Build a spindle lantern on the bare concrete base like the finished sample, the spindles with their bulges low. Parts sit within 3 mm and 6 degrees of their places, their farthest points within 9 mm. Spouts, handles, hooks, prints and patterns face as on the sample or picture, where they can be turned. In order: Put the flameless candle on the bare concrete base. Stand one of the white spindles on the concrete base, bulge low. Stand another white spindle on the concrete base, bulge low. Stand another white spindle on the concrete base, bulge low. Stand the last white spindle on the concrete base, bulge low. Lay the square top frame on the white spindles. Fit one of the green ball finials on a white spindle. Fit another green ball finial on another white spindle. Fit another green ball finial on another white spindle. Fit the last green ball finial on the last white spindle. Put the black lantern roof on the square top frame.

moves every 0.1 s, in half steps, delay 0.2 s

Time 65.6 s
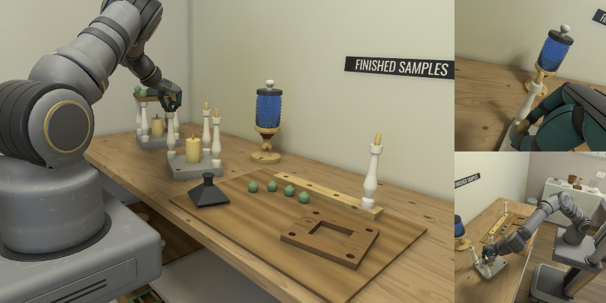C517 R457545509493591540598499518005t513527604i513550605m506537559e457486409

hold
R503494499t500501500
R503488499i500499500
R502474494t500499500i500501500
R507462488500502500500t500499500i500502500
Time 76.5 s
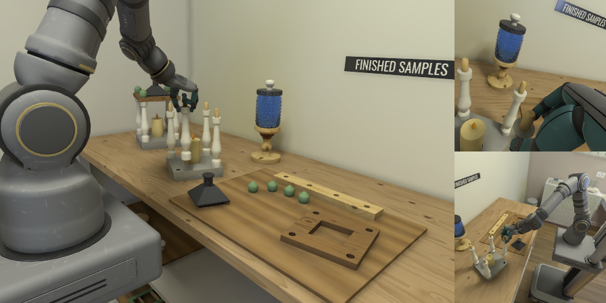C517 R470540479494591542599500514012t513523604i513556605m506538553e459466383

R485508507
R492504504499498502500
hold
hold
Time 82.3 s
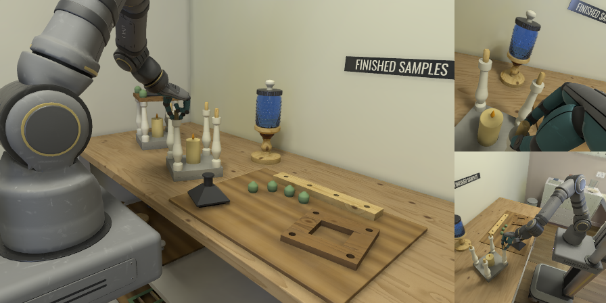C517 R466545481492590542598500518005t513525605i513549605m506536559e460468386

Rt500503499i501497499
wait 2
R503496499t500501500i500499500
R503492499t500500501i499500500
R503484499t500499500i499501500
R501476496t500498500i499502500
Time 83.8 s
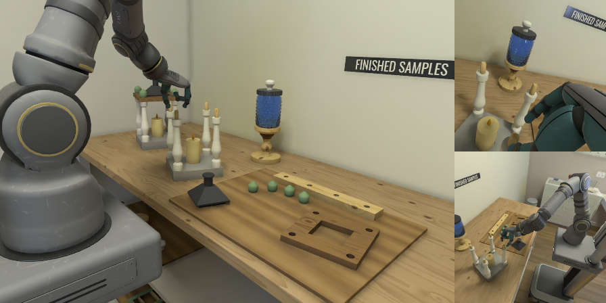C517 R466537480492590542598500518024t513514604i512563605m506536561e457464382

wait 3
Rt500498500i500504501m499500504
Rt500490501i501511501m499501518
Rt500482500i503519500m498519536
Rt500479498i504518498m498547538
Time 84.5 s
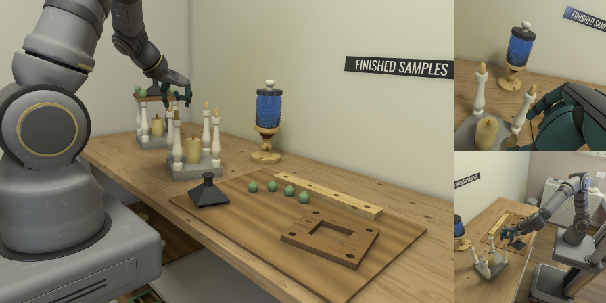C517 R466537480492590542598500518030t512511605i513570606m505536567e457464382

Ri504513498m499547526
Rm500537509
Rm500518500
hold
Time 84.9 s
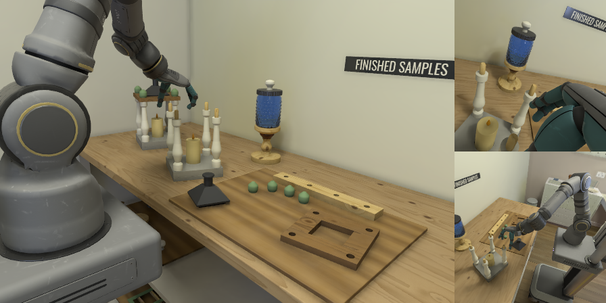C517 R466537480492590542598500518081t512491603i517587605m503581606e457464382

hold
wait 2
R503500497500502500500t500501500i500499500m500499500
R507500486498506499500t500510501i500494501m500493500
R516504468498512499500i500489501m500487501
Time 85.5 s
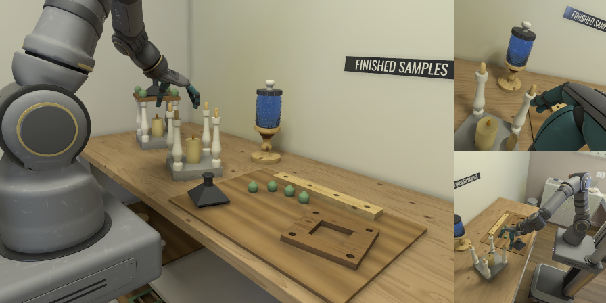C517 R466537480492590542598500518081t512490603i518589604m503589605e457464382

R535510440496522499500t500509501i500490500m500487500
R554520416496532500500t500507501i500494499m500495500
R573530399494538500500i500501499m500496500
R584540392494542500500t500502500m500499500
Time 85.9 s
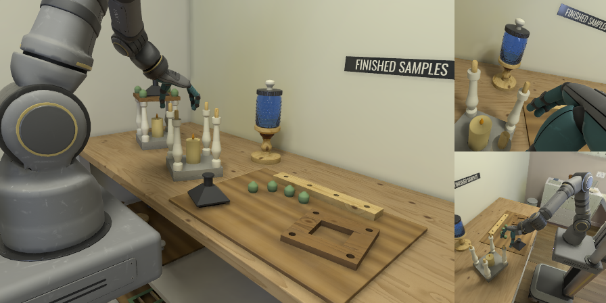C517 R469538475496591542599500512064t513500604i518576606m503577605e455462378

R593546391493544502500t500503500i500501500
R598548391493544502500t500501500i500499500m500499500
R601550392493542502500t500501500i500499500
R601550392493540502500t500502500i500499500m500498500
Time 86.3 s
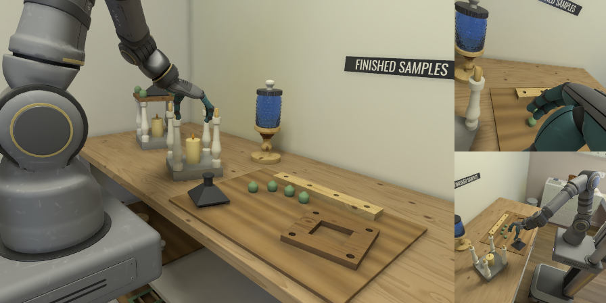C517 R482544459504592539599500490060t513504605i518577606m503576605e452460373

R603550395493538502500t500499500i500501500m501500500
R604552397495536502500t500502500i500499500m500499500
R604552397496534500500t500499500i500498500m500501500e543510492
R605554400496530500500m499500500
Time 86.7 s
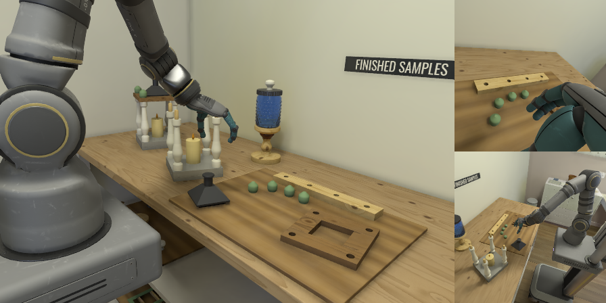C517 R498551443511593534595500469059t513504605i518577606m504575605e454461372

R605554400496528500500
R607554401495526502500
R606554403497526503500
R607556405497524501500m501500500
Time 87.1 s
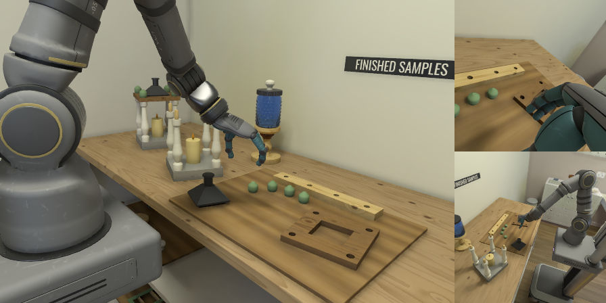C517 R515560427515594530589500454058t513504605i518575606m503575605e462463371

R604558408497522501500
R599558417497518501500
R579552435497514501500
R557540455498512499500
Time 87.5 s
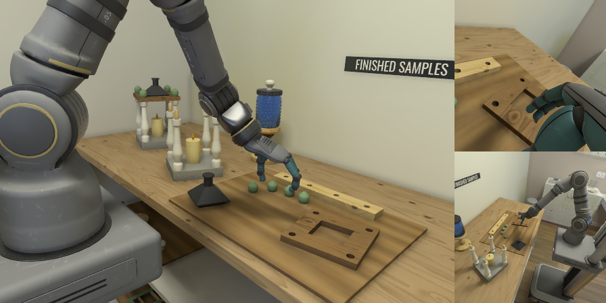C517 R531568413518595527582501443058t513504605i518575606m504575605e472467370

R533524474
hold
hold
R503502499
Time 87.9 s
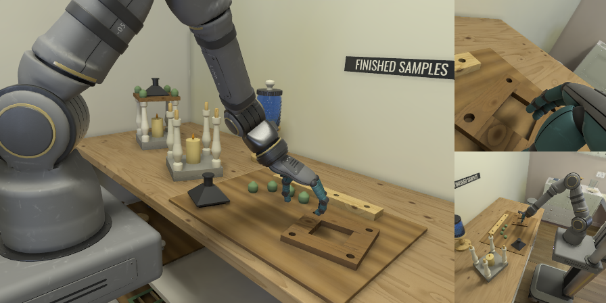C517 R540575406519595525579500438058t513504605i518575606m504575605e478471369

hold
hold
R502514505
R505530510
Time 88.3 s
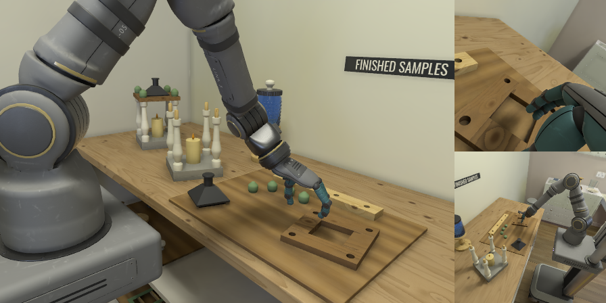C517 R541575406519595524578500438058t513504605i518575606m504575605e478471369

R509552516
R512566519499498502500e548550515
R511562517
R509548512
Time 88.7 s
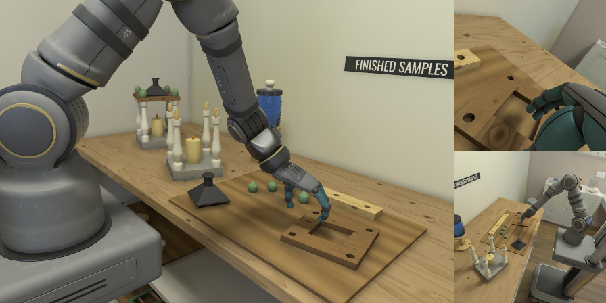C517 R541580407519595524578500438058t513504605i518575606m504575605e482476372

R504528506500500500500
hold
hold
R502504501
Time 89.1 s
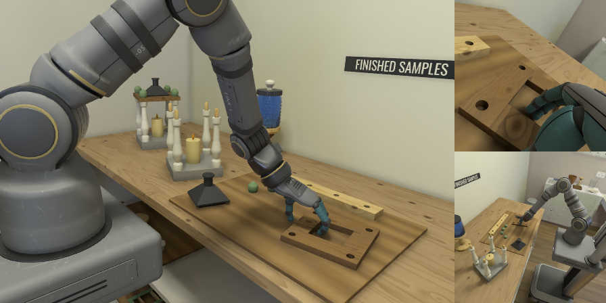C517 R543587409519595524579500438058t513504605i518575606m504574605e486480373

hold
Rm499500501
Rt500502500i500498500m499497501
Rt500507500i500493500m500492501
Rt500511500i500489500m500488501
Rt500511500i500489500m500488500
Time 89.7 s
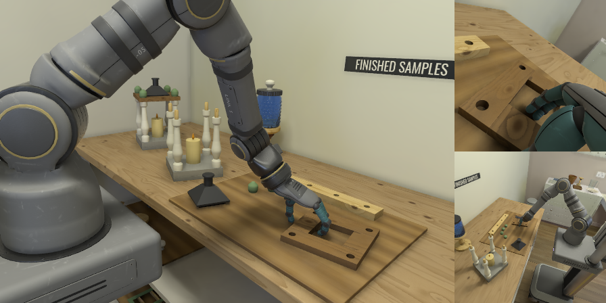C517 R543587409519595524579499438057t513505605i518574606m504574605e486480373

Rt500502500i500497500m500495500
Rt500504499i500498499
Rt501510498i500494499m500499499
Rt502521495i500486497m500493498
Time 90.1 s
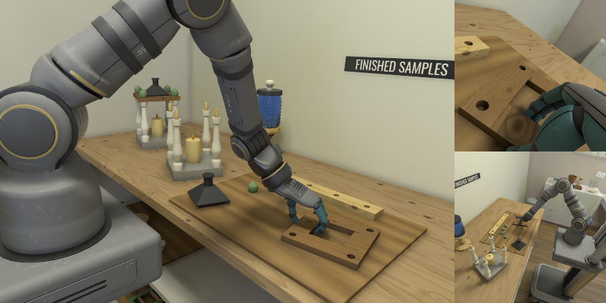C517 R543587409519595524579499438040t513513605i518565605m504566605e486481373

Rm500492499
Ri500486497m499491499
Rt501518496i499485497
R499496502
R497486501t501519496i499486497m500493499
R497468501
R500452500t501516497i500489498m500495499
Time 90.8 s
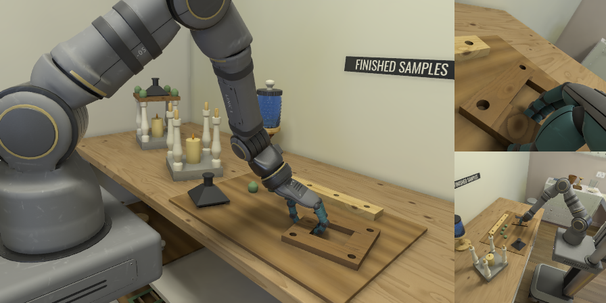C517 R543587409519595524579500438035t513516604i517563605m503563605e486480373

R501446498t501513497i500491498m500496499
R501452498
R500466500t501516497i500489498m500495499
Rt501518497i500488498m500494499
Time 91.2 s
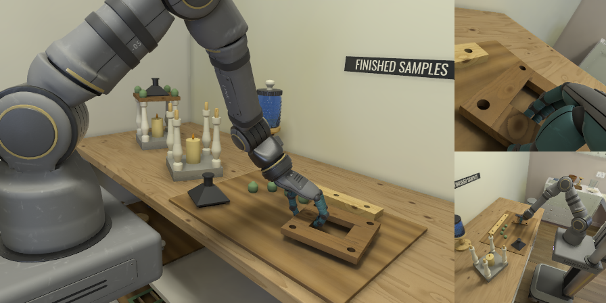C517 R543581409519595524579500438035t513516604i517563605m503564605e482476371

Rt501520495i500486497m500493498
hold
Rt501519495
hold
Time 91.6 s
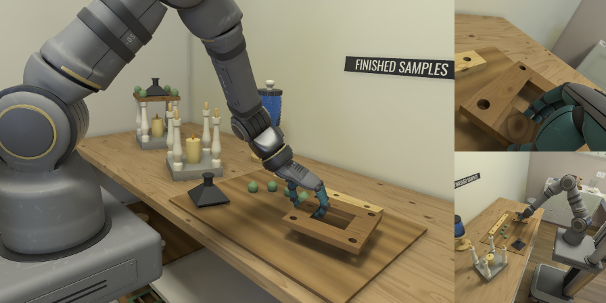C517 R543578409518595524579501438035t513516604i518563605m503564605e481475371

R500498500
R495488507499496497500
R489474519499490497500
R474452542501482498500
R459434564500474500500
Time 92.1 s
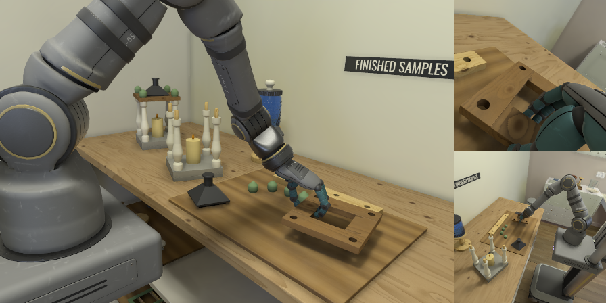C517 R542577410519595524579500439035t513516604i518563605m503563605e480474371

R446422584500466500500
R437416596501462498500
R433414601501462498500
R430414602501462498500
